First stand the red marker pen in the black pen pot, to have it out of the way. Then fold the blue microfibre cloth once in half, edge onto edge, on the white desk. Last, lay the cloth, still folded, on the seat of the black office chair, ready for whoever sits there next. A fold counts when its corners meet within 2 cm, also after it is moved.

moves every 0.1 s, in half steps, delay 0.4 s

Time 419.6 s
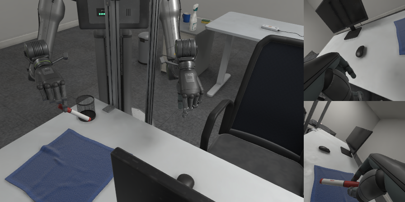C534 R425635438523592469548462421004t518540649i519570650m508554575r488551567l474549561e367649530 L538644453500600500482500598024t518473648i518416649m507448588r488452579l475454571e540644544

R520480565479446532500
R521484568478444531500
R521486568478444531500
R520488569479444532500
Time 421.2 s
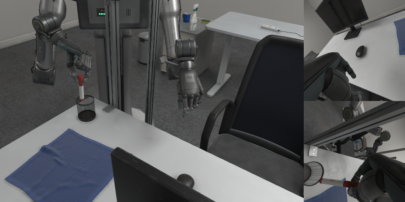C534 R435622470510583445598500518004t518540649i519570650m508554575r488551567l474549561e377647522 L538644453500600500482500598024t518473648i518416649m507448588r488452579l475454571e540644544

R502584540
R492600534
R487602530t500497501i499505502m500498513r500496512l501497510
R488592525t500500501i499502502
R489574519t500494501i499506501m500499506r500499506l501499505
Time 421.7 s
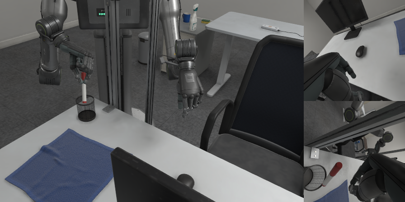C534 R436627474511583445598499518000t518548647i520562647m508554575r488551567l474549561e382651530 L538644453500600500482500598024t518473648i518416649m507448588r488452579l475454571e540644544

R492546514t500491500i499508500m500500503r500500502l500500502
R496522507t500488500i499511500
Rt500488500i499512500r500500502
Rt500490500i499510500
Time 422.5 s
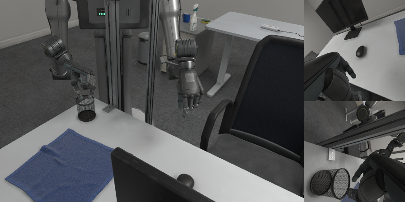C534 R434649480510583445598499518012t518535648i518576649m508552588r488548578l474546570e385660557 L538644453500600500482500598024t518473648i518416649m507448588r488452579l475454571e540644544

hold
R480478502t500502500i500498500
R459460504502498501500t500503500r500500499
R432454509505496503500t500501500i500500501r500499500
R414464517510494503500i500499500r500499500
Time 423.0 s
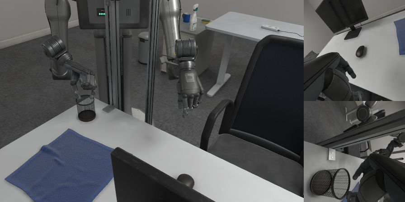C534 R434649480510583445598500518020t518529648i518582649m508552588r488548579l474546571e385660557 L538644453500600500482500598024t518473648i518416649m507448588r488452579l475454571e540644544

R404476523514492504500t501504500i501494499m500500498r500500499l501500499
R395490530519490504500t500501500i500497499m499500500r500501500l501500500
R392500535523488504500t500504499i500495499m500500499r500501499l501500499
R387510539525488505500t500498501i500502501m500500501r500500501l500500501
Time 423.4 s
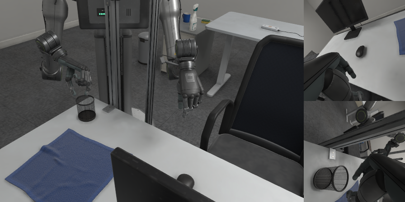C534 R427644481510584446598500519018t518531648i518582650m508552588r488547578l474546571e374658552 L538644453500600500482500598024t518473648i518416649m507448588r488452579l475454571e540644544

R382514540527488506500t500498501i500502501
R377518545527488506500
R372528553528488507500
R369542563530488508500
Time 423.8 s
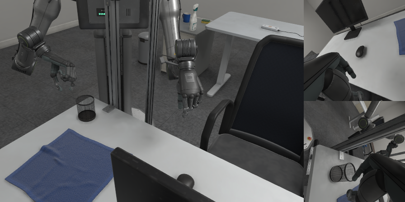C534 R410643486511589456597500525013t518534647i518577648m508551587r488548578l475546570e342647548 L538644453500600500482500598024t518473648i518416649m507448588r488452579l475454571e540644544

R376560574532490509500
R389580584532492509500
R412600592527498509500
R434616598526502508500
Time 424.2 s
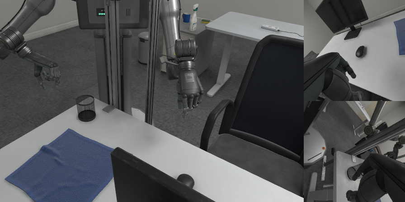C534 R390647494510595471595499531017t518531648i518580649m508551588r488548579l475546571e313628555 L538644453500600500482500598024t518473648i518416649m507448588r488452579l475454571e540644544

R457626602521506508500
R476632602518508508500
R489636602517508507500
R496636604516508509500
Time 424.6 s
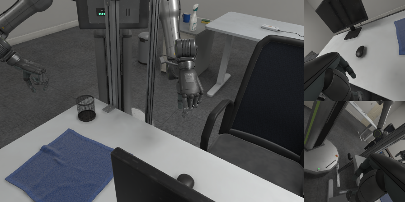C534 R372661508507599488594498535017t518531648i518580649m508551588r488548579l475546571e301616569 L538644453500600500482500598024t518473648i518416649m507448588r488452579l475454571e540644544

R502634608517508507500
R507630612517508507500
R512626615517508507500
R518620621518508508500
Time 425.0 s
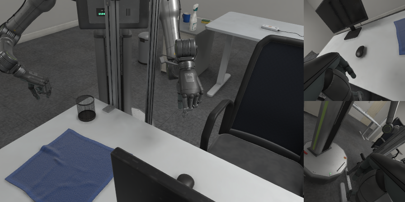C534 R367684525503600498595498530017t518531648i518580649m508551588r488548579l475546571e308625588 L538644453500600500482500598024t518473648i518416649m507448588r488452579l475454571e540644544

R525616625519506507500
R530610628519504507500
R536604629519502507500
R540598634521502508500
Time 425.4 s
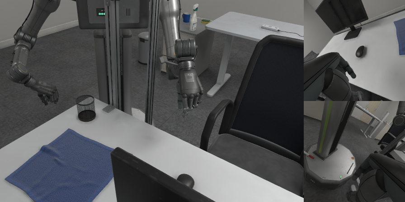C534 R368706543499600507597499526017t518531648i518580649m508551588r488548579l475546571e323636605 L538644453500600500482500598024t518473648i518416649m507448588r488452579l475454571e540644544

R546592635522500506500
R551586640525500505500
R555582640525500505500
R555580640525500505500
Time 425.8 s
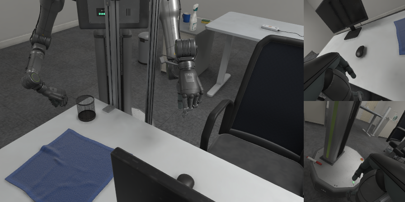C534 R372724565496598518597499523017t518531648i518580649m508551588r488548579l475546571e339642619 L538644453500600500482500598024t518473648i518416649m507448588r488452579l475454571e540644544

R555580640522498506500
R555580640522498506500
R556578639523498504500
R554574635523498504500
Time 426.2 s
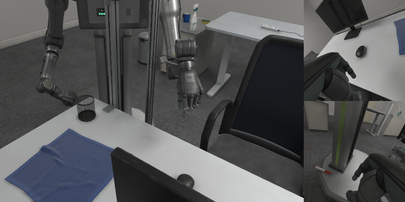C534 R380739588493595532597499523017t518531648i518580649m508551588r488548579l475546571e356645629 L538644453500600500482500598024t518473648i518416649m507448588r488452579l475454571e540644543

R546562617519498504500
R536548590514498504500
R523530557510500503500
R513516530
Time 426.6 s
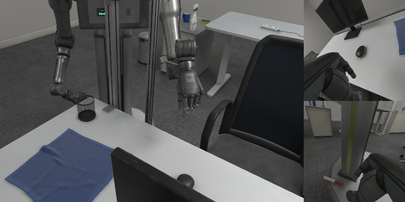C534 R388751609491590542597499523017t518531648i518580649m508551588r488548579l475546571e371646633 L538644453500600500482500598024t518473648i518416649m507448588r488452579l475454571e540644543

hold
hold
hold
hold
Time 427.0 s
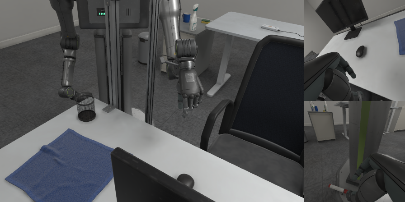C534 R395760626488585551597499524017t518531648i518580649m508551588r488548579l475546571e378648633 L538644453500600500482500598024t518473648i518416649m507448588r488452579l475454571e540644543

hold
R500500500
R499502497
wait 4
R499506502e500506500 L499504502e500506500
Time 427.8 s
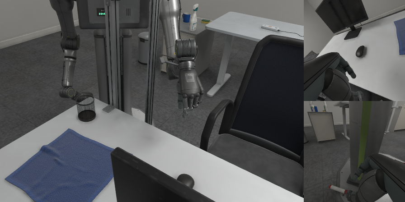C534 R395760627488585552597499524017t518531648i518580649m508551588r488548579l475546571e379648632 L538644453500600500482500598024t518473648i518416649m507448588r488452579l475454571e540644543

R499520502e500520500 L499518502e500520500
R499538502e499538497 L499538502e499538502
R500556500e500552493 L501554503e500552504
R500564500e499560490 L501562503e499558506
R500560500e499558495 L499560502e498558503
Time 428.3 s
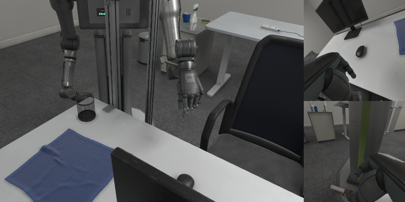C534 R395761627488585552597499524017t518531648i518580649m508551588r488548579l475546571e379648632 L538644453500600500482500598024t518473648i518416649m507448588r488452579l475454571e540644543

R499556502e499556497 L499556502e499556502
R499550502e501552503 L499548502e501552498
R499540502e500546512 L499538502e505548491
hold
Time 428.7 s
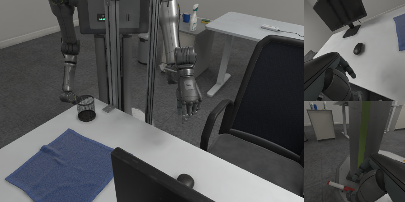C534 R395769627488585552597499524017t518531648i518580649m508551588r488548579l475546571e379656631 L538652453500600500482500598024t518473648i518416649m507448588r488452579l475454571e539651544

hold
hold
hold
R492498502502510501500t500501500 L501494503498500499500
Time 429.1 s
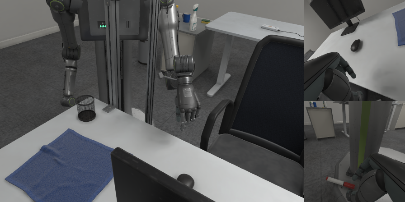C534 R395778627488585552597499524017t518531648i518580649m508551588r488548579l475546571e379664631 L538661453500600500482500598024t518473648i518416649m507448588r488452579l475454571e539660544

R482492503507520504500t500498500i499503500 L501488503496500500500
R466488506511536509500 L501480503494500499500
R458484508515548511500 L499476502494500499500
R454484512517556514500 L499472502492500498500
R453484514519560515500 L498468503492500498500
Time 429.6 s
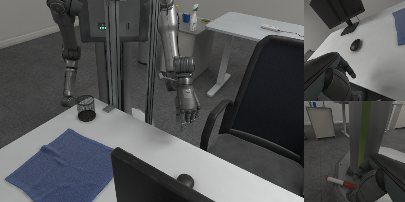C534 R395779627489585552597499523017t518531648i518580649m508551588r488548579l475546571e378666632 L538662453500600500482500598024t518473648i518416649m507448588r488452579l475454571e540662543

R454484515522562515500 L500464504489500498500
R456484516522562515500 L500460504489500498500
R459486515522560515500 L500460504489500498500
R463488520523560516500 L500460504489500498500
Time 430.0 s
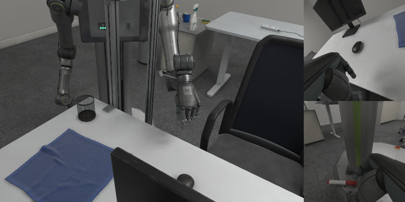C534 R389776628497580560600504499020t518529648i518582650m508552588r488548579l475546571e370664634 L538658453501600497482504598024t518473648i518416649m507448588r488452579l475454571e540662543

R466490519524560514500 L501464503489500498500
R469492521524560514500 L501468503491500499500
R473492523526560515500 L501474503494500499500
R476494525526560515500 L501476503494500499500
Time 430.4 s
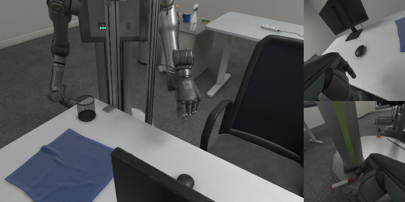C534 R383773631513572568593515466020t518529648i518583650m508552588r488548579l475546571e360660636 L538652453502600491482510598024t518473648i518416649m507448588r488452579l475454571e541661543

R478494526526558515500 L501480503
R482496527527558513500 L501484503496500500500
R486496529527558513500
R487498530527560513500
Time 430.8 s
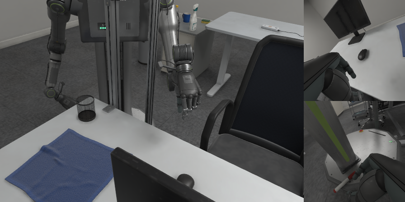C534 R378771634531564570575529440020t518529648i518583650m508552588r488548579l475546571e355656639 L538647453503599485482515597024t518473648i518416649m507448588r488452579l475454571e541661542

R489498531527558513500
R492498534527558513500
R496500535527558513500 L499498502
R501502535529560514500
